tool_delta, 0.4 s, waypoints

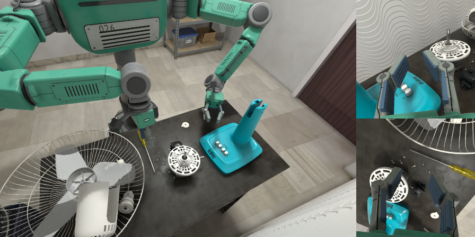R -74 481 321, 9 98 -20, -49 22 84, 43. L 172 496 442, -14 5 -99, -99 0 14, 25. Base. Camera 649, 5 75 66, 100 -6 0

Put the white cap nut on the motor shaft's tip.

R541534501516505415499 L500500500500500500500 B500500500
